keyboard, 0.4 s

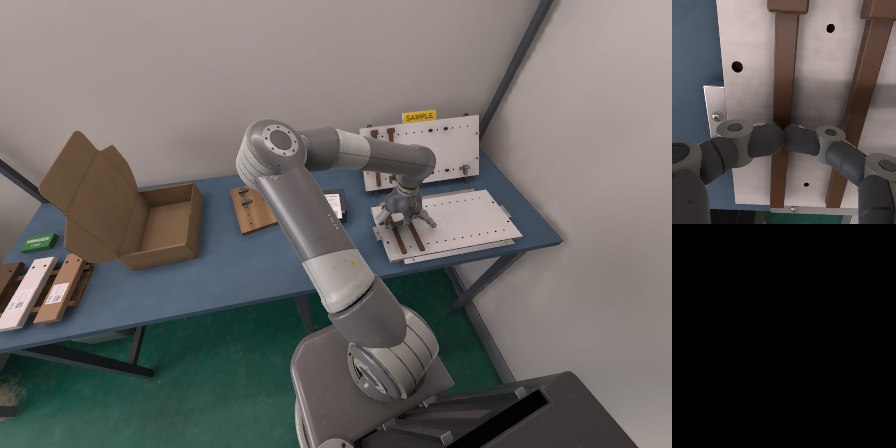R 208 707 532, 0 100 0, 98 0 20, 0, tips 0 -12 158, 30 119 162, 0 8 161, -30 124 157. Base. Head -23 53. Camera 746, 0 79 61, 100 0 0

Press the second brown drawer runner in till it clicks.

> f11 index 0 -4 5 middle 0 -2 -2 ring 0 -8 7
